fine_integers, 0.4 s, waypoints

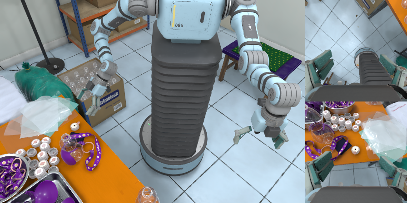R 266 -480 110, 45 -56 -70, -78 -62 0, 120. L 552 212 287, 0 0 -100, 0 -100 0, 120. Camera 988 -116 943, -68 -3 -73, -5 100 1
26591,-47958,11040,23662,-11410,9929,11995,55175,21215,28748,31414,14,1,11999

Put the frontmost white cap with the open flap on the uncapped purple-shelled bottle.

26931,-48294,10396,23618,-11460,9826,10595,55204,21185,28727,31415,12,0,12000
